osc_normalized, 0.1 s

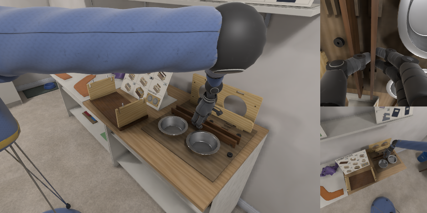R 816 -526 56, 14 18 -97, -97 21 -10, 5, tips 0 -16 176, 15 12 178, -15 12 178. Base. Camera 55 -794 685, 68 48 -56, 57 -82 0

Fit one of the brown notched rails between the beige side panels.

[-0.001, 0.002, 0.058, 0.001, 0.009, 0.008, 1.00, 0.000, 0.000, 0.000, 0.000, 0.000, 0.000, 0.000, 0.000, 0.000, 0.000, 0.000, 0.000]
